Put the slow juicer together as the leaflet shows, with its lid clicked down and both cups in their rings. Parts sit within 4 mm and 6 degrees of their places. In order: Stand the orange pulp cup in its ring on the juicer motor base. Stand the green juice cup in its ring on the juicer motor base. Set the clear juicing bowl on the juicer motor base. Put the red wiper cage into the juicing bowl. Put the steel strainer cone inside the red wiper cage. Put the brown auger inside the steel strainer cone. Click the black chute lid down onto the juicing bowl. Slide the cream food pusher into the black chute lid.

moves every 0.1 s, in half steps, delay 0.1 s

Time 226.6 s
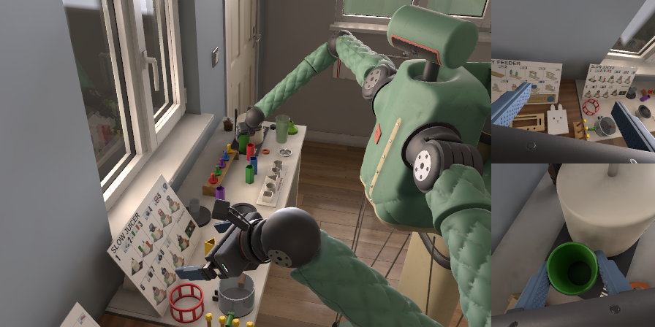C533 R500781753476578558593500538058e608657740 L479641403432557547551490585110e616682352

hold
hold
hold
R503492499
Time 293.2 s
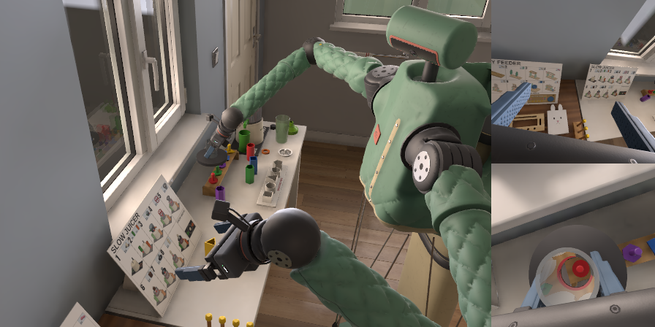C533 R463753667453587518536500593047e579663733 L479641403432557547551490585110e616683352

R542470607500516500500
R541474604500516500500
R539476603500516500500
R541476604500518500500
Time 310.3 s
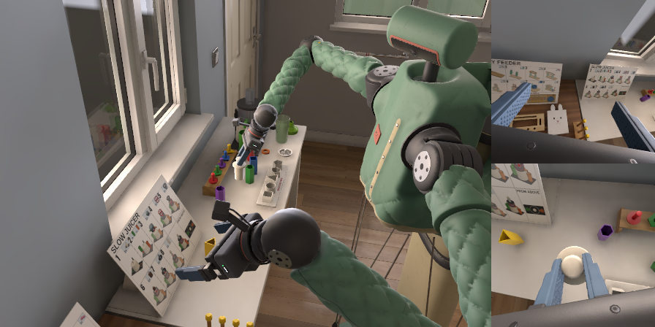C533 R494734622454589495491500600026e576661732 L479641403432556547551490585110e616683353

R503468614500524500500
R503470614500524500500
R504472613500522500500
R504472613500522500500
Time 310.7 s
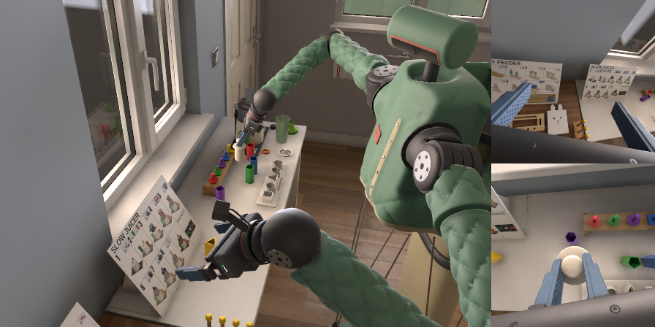C533 R494727646454589504508500600026e597655738 L479641403432557547551490585110e616683352

R505472614500522500500
R505472614502522501500
R505474614502522501500
R507474614500522500500e557494501
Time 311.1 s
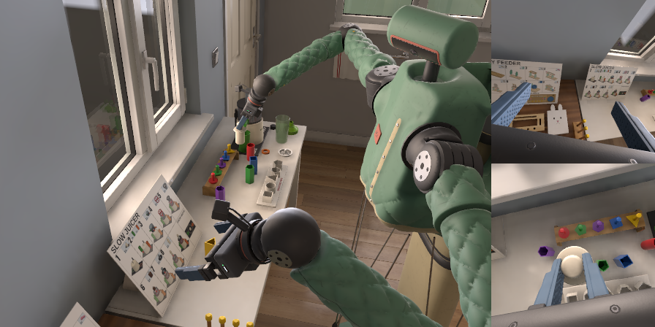C533 R495722670455589511524500597026e616651740 L479641403432557547551490585110e616683352

R508474617500524500500e557498501
R508476613501522503500
R508476613502522501500
R511478612500522500500
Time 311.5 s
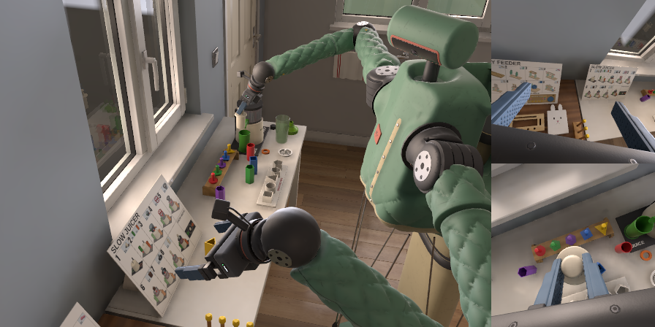C533 R495717695457589518540500592026e630649740 L479641403432557547551490585110e616682352

R510478613500524500500
R509476615502524501500e528500498
R510478613502522501500e517504497
R513480613500522500500e514506498
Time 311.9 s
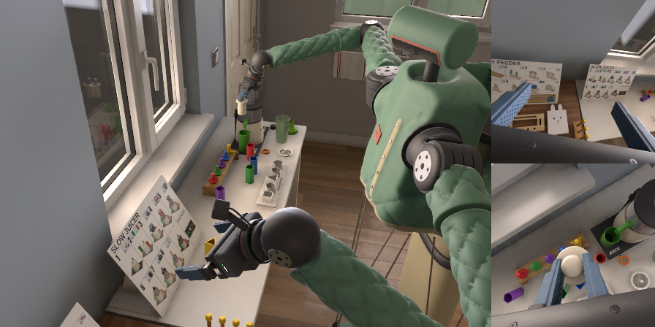C533 R497713720461589525555500584026e638647739 L479641404432557547551490585110e616682352

R513480613500522500500
R514480613502522501500
R517482612502522501500
R516482610500522500500
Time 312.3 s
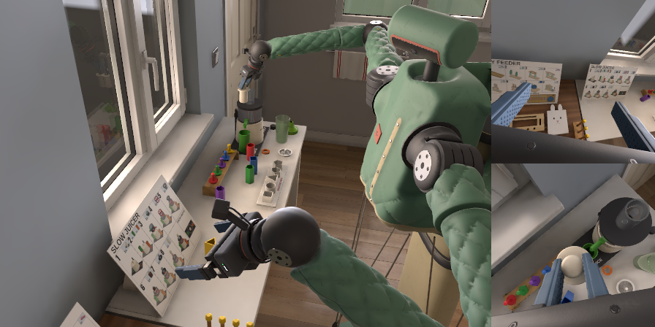C533 R499709744466589531568500574026e643647739 L479641404432557547551490585110e616682352

R513486588500518500500e495506502
R511488565502514501500
R509492533502508501500
hold
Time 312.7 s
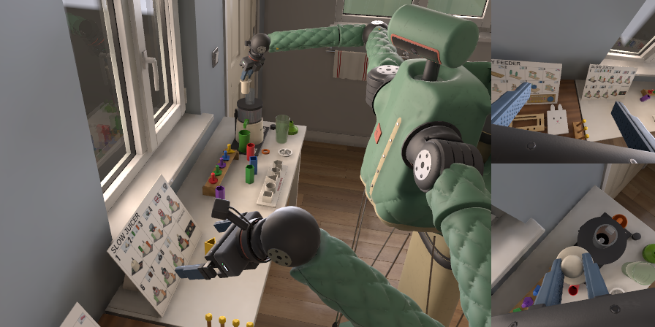C533 R501707762470589535576501565026e644647738 L479641404432557547551490585110e616682352

R501496498
hold
R504494502
R510486520500504500500
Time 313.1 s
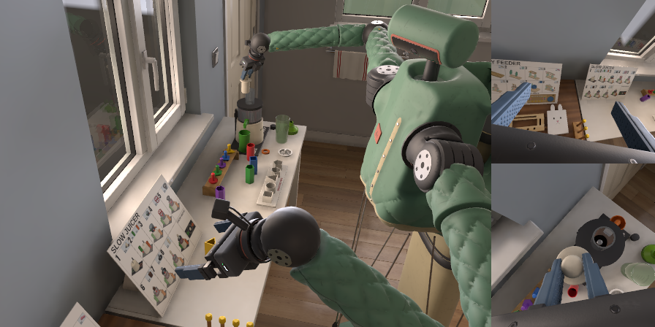C533 R501707762470589535576500565026e644647739 L479641404432557547551490585110e616682352

R517478544500510500500
R521478559500512500500
R522482561500512500500
R520494556501512498500
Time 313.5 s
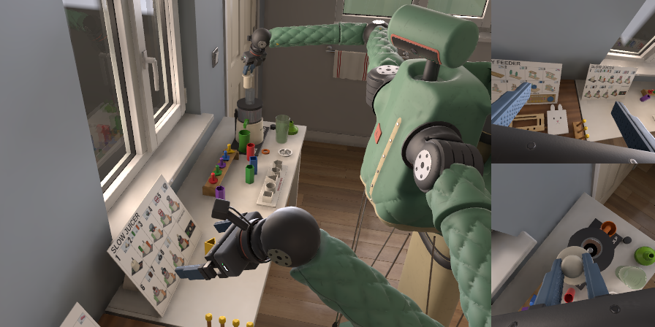C533 R504704772472589537580500559026e645647738 L479641404432557547551490585110e616682352

R517508544501510498500e490506502
R512518526502506501500
R507520512502504501500
R504522502
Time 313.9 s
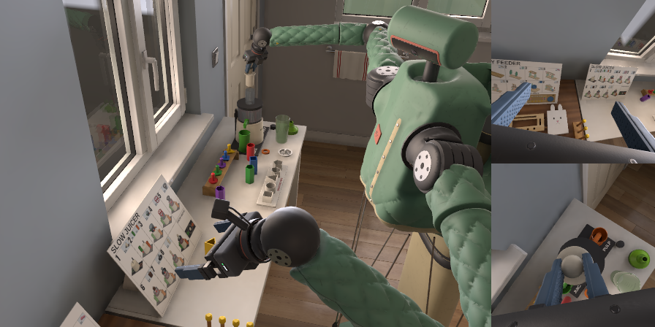C533 R507707780475589539584500554026e645647738 L479641404432557547551490585110e616682352

R503524499500502500500
R504530497
R504536497
R501540498
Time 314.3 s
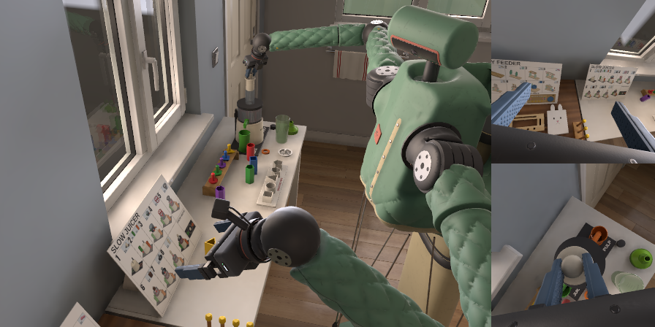C533 R507714781476589539585500553026e644647738 L479641404432557547551490585110e616682352

R501544498
R501542498
R503534499e488508503
R504528497
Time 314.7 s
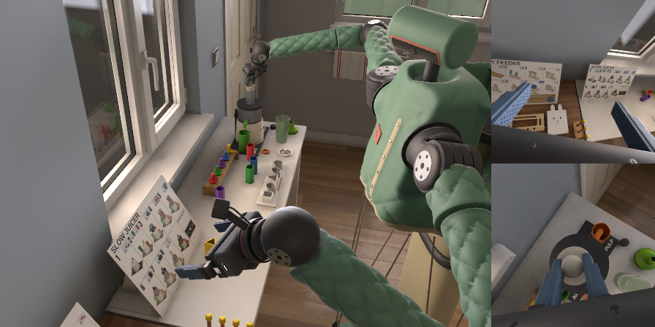C533 R507723781476589539585500553026e642647739 L479641404432557547551490585110e616682352

R504518497
R504508497
hold
hold
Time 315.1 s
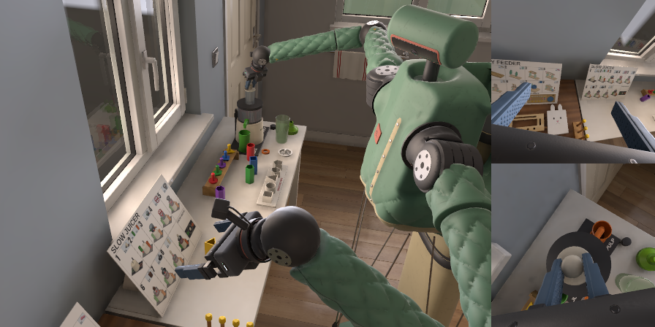C533 R507727781476589539585500553026e641647739 L479641404432557547551490585110e616682352

R503498499500500500518
hold
hold
R501496498
R502484496
